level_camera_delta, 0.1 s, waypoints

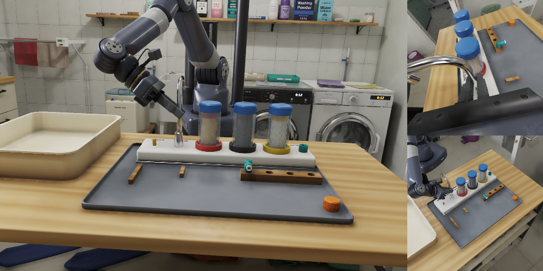R -57 187 850, 79 62 -4, -4 -1 -100, 11. Camera 318, 1 28 96, 100 -3 0

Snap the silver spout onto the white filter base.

R500498500500500502490
